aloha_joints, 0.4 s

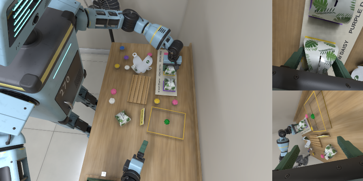R joints 62 64 -61 99 -59 52 -157, 472 -241 987, 18 80 -57, -12 -56 -82, 100. L joints 78 36 -81 58 -104 75 117, 567 338 836, 0 -1 -100, -100 -8 0, 70. Torso joints 500. Base. Camera 483 -328 1735, -11 46 -88, 98 18 -3
[1.354, 0.631, -1.408, 1.015, -1.808, 1.311, 2.035, 0.64, 1.081, 1.120, -1.069, 1.722, -1.024, 0.905, -2.735, 0.91, 0.500, 0.000, 0.000, 0.000]

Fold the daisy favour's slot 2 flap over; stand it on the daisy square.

[1.351, 0.627, -1.408, 1.009, -1.809, 1.308, 2.041, 0.62, 1.081, 1.120, -1.069, 1.721, -1.023, 0.906, -2.736, 0.91, 0.500, 0.000, 0.000, 0.000]
